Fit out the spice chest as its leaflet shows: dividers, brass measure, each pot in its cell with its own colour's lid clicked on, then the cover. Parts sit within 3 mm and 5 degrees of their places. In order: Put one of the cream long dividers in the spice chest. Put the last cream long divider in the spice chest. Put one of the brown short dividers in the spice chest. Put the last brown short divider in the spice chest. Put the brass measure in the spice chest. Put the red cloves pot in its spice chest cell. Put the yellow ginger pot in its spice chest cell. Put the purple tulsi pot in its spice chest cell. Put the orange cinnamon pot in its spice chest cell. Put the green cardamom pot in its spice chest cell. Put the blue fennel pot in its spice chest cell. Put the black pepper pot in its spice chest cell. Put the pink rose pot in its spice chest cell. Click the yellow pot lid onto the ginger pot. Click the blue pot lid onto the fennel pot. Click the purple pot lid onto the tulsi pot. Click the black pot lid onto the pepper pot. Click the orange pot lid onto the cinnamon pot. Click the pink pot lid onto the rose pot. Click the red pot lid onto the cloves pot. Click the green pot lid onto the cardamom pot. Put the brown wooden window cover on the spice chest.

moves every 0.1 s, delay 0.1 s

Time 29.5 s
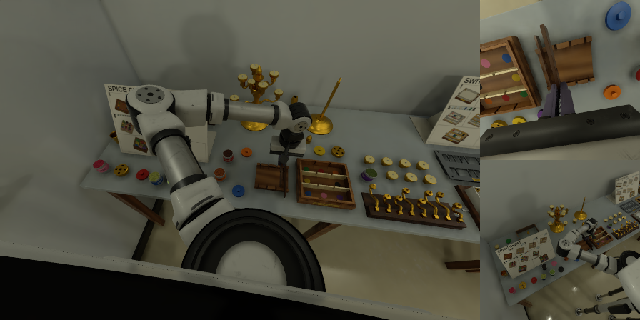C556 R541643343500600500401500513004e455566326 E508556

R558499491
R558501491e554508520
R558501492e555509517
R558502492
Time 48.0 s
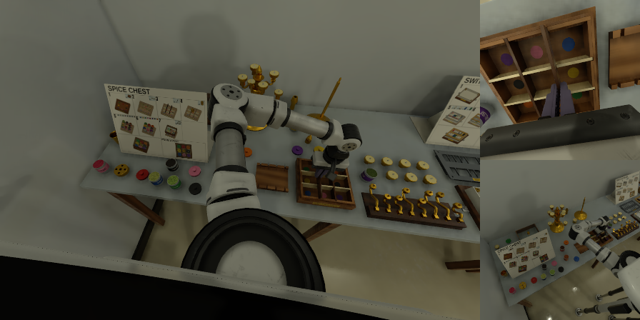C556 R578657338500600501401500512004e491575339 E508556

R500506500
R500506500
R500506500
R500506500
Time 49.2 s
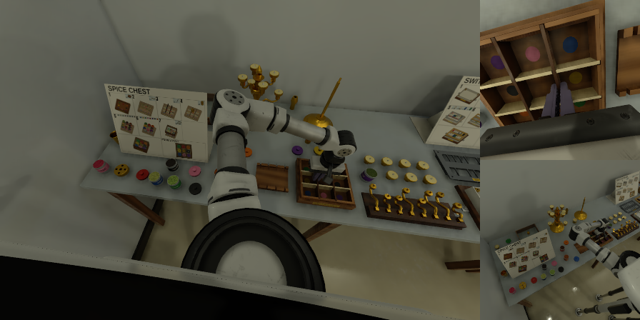C556 R578664338500600501401500512004e492579339 E508556

R500500500
hold
hold
hold
R500500500500500500518
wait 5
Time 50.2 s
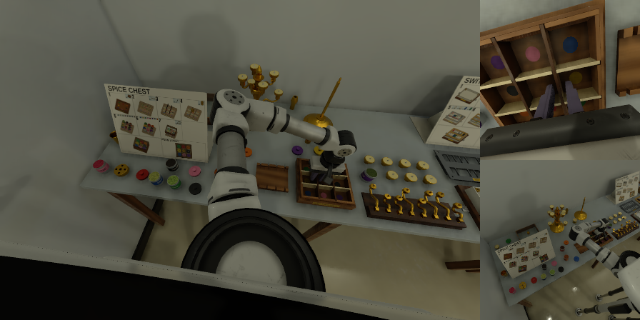C556 R578664338500600501401500512022e492579339 E508556

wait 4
R500499500
R500498500
hold
hold
hold
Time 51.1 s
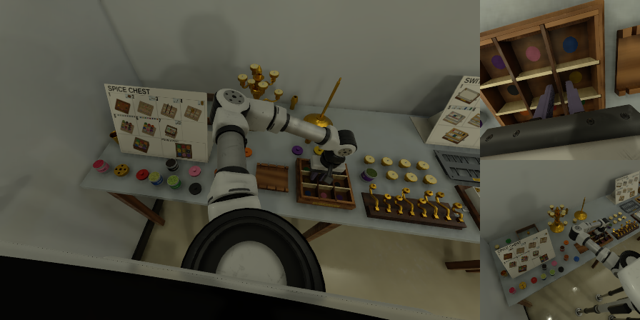C556 R578663338500600501401500512022e492578339 E508556

R500494500500500500534
R499485500
R494470501
R487460502
R472461505
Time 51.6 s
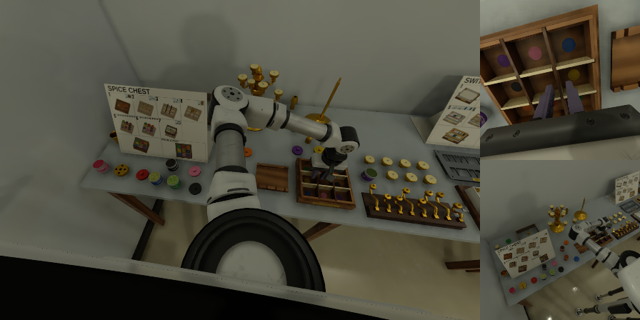C556 R577658338500600501401500512022e491575339 E508556

R459470507
R448482508
R445491507
R443497508
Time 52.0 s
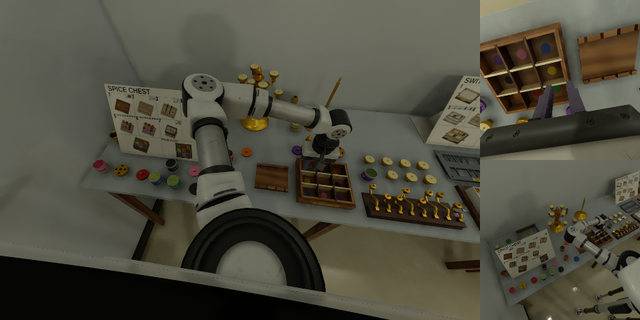C556 R562645340500600501401500512032e475566335 E508556

R444500508
R445500508500500500500
R449500507e457499472
R460500506
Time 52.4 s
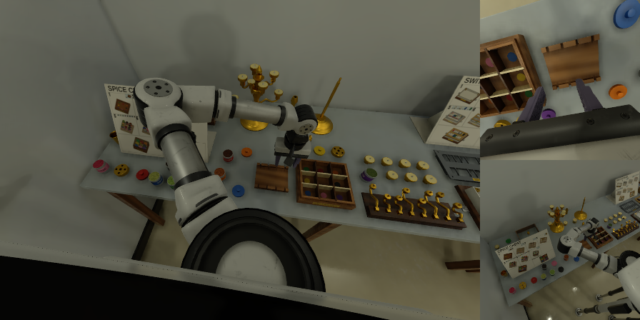C556 R540644343500600501401500512056e454563325 E508556

R472501504
R486500502
R495500501
hold
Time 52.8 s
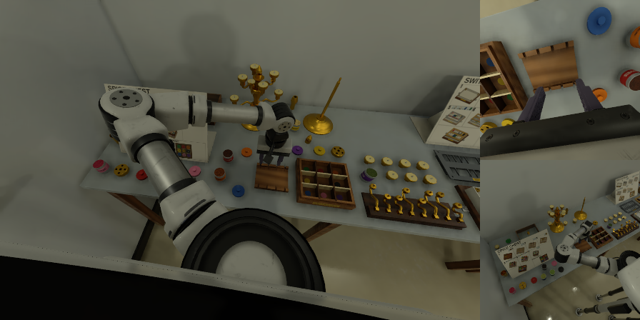C556 R527644344500600501401500512056e444563318 E508556

hold
hold
B502502500
B507508500
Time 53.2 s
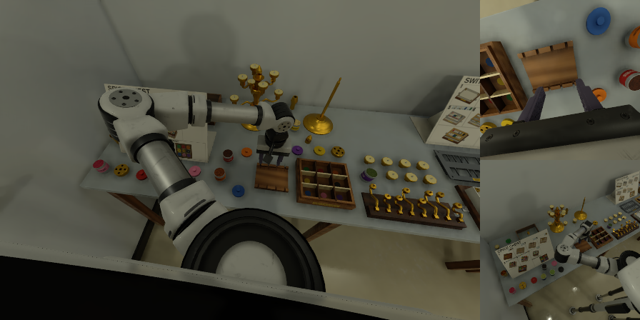C556 R527644344500600501401500512056e444563318 E508556

B515518501
B523527501
B530534501
B533538501
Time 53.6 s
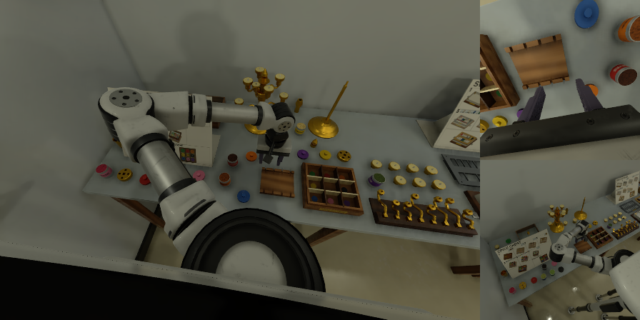C556 R527644345500600501401500512056e446563316 E508556

B534539501
B532537501
B528532501
B521525501
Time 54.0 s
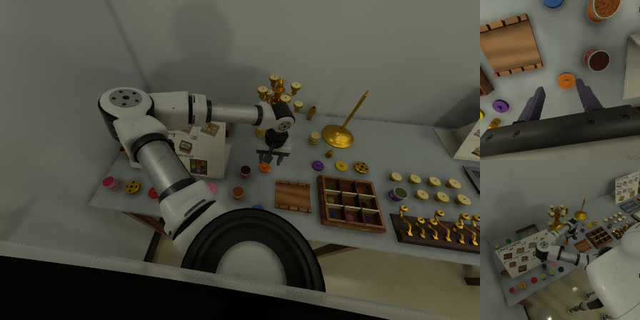C556 R527644344500600501401500512056e446563316 E508556

B513516501
B506506500
hold
hold
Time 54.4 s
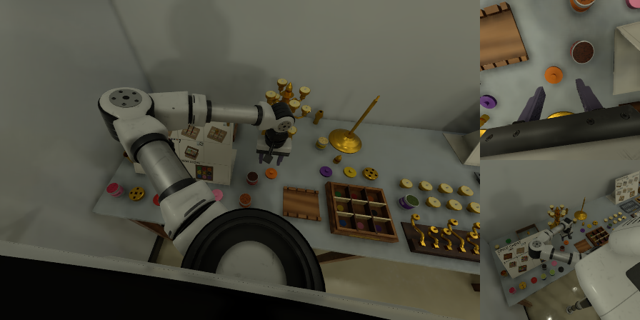C556 R527644344500600501401500512056e444563318 E508556

hold
R499500500
hold
hold
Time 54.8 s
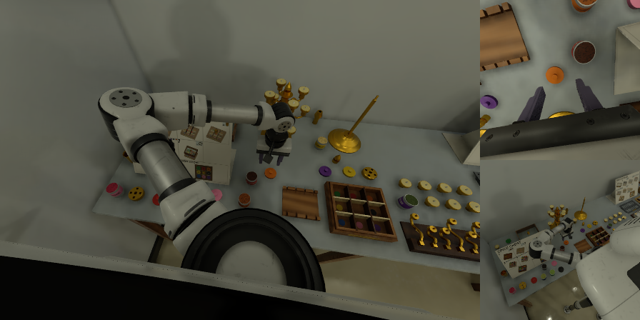C556 R527644344500600501401500512056e444563318 E508556

hold
E493493
E478477
E466464
E466465
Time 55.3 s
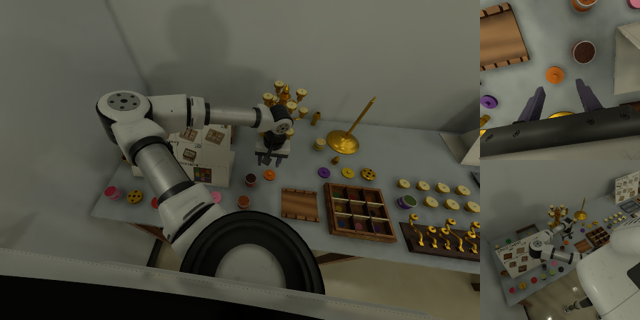C555 R525645345500600501401500510056e442563316 E507555

hold
hold
hold
hold
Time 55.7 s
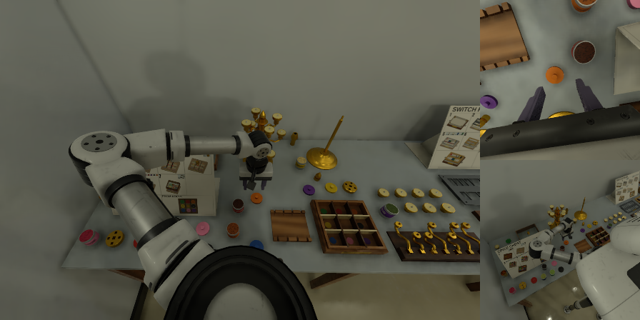C548 R512647345500600501400500499056e433566308 E500548

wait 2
R500499500
R499491500
R495481500
R486468500
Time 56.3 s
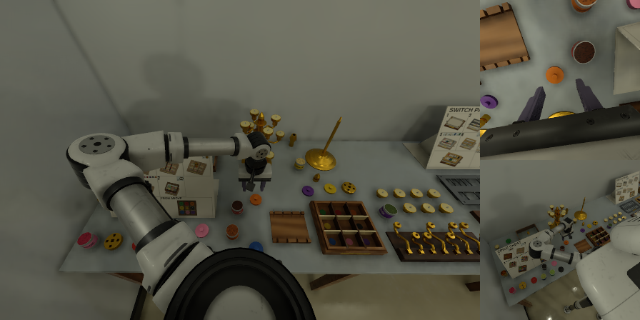C548 R511646345500600501400500498056e433565307 E500548

R474462498
R461464497500502500500
R451471496500506500500
R445479495500510500500
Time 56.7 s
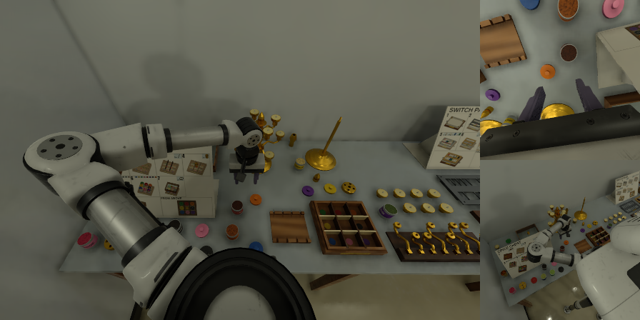C548 R502632344500600501400500499056e427557297 E500548

R443486494500514500500e476502451
R441492494499517500500e478507452
R441495494499518500500e482508454
R440497493500518501500e486507455
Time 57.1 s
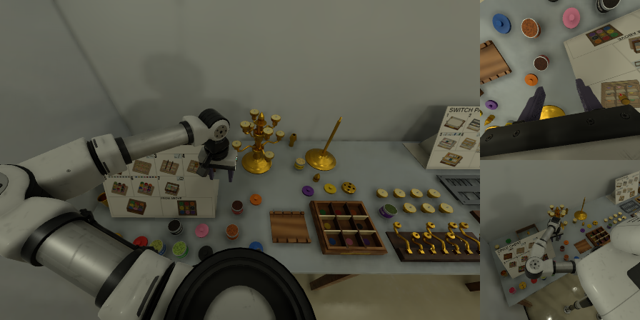C548 R479626342501600501402500517056e417557277 E500548

R441499492500518501500
R441500493500518501500
R441500493500518500500
R440500493500518500500
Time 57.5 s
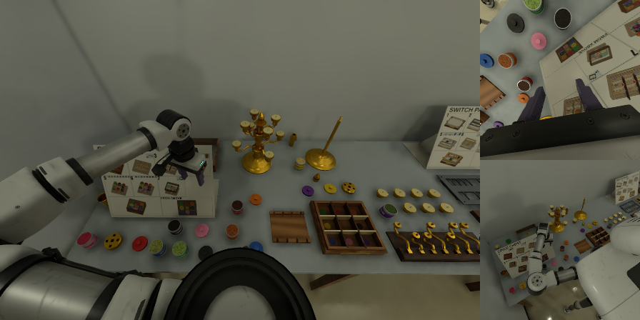C548 R455625339500600501409500541056e412560260 E500548

R440500493500518501500
R440501493500518501500
R441501494500519501500
R440501494500519501500
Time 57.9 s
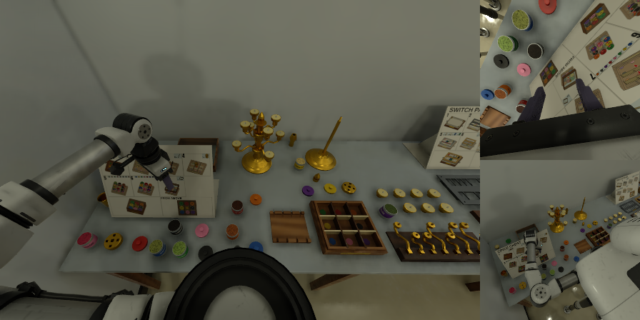C548 R431625336501600501422500562056e410563248 E500548

R440500495500518501500
R440500496500518501500
R441500497500518500500
R440501499499518501500
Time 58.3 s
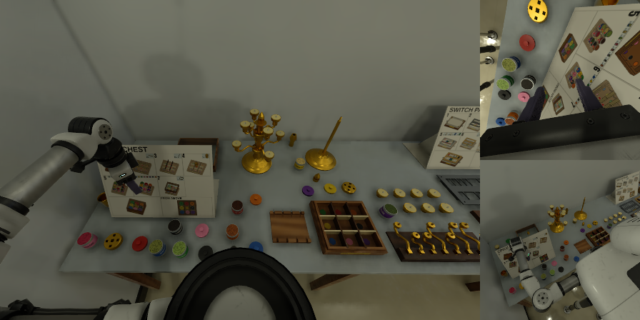C548 R407625333500600501440499580056e410565243 E500548

R440501500499518501500
R440501504500519501500
R441501507500519501500
R442504513500518501500
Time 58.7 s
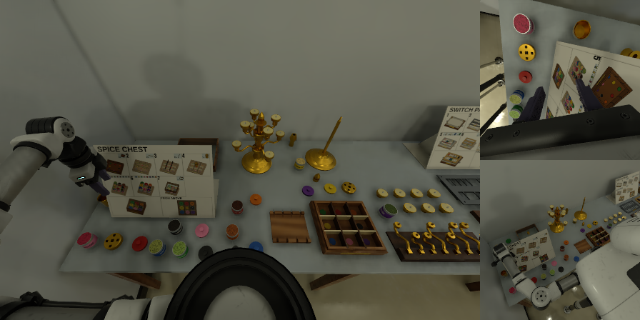C548 R383625333501600500462500593056e410568247 E500548

R446509518500518501500
R456522523500517501500
R468535524500516501500
R482547518500512501500
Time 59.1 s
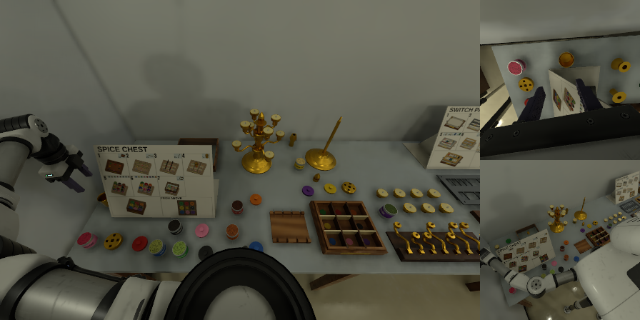C548 R362628339501600501486500599056e411572263 E500548

R493551510500508501500
R499543503
R501530502500502501500
R501515501
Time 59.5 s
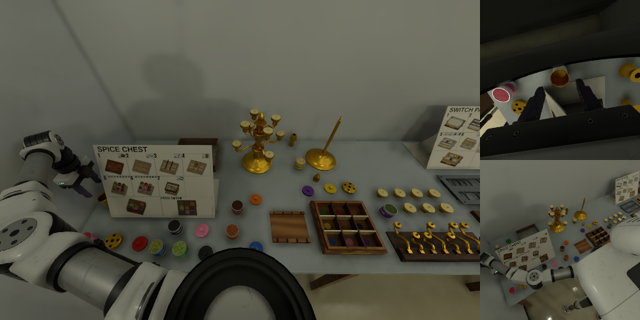C548 R357647343501600500498500600056e413582273 E500548

R501506501
hold
hold
R500506499
R501513498
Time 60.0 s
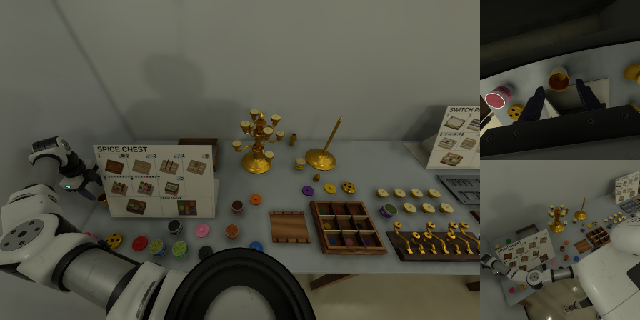C548 R357651344500600500499500600056e413584274 E500548

R502522498
R501526499
R501524500
R500519500
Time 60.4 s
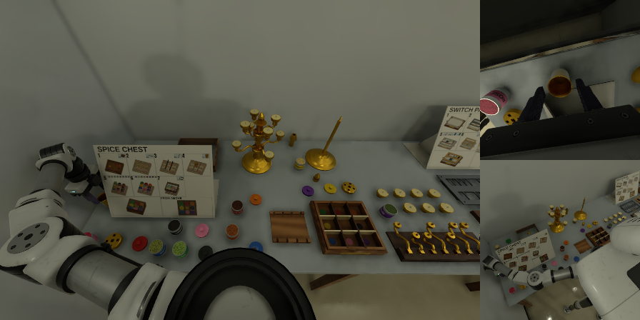C548 R357658343500600500499500600056e414587274 E500548

R500510500
hold
hold
R500500500500500500460
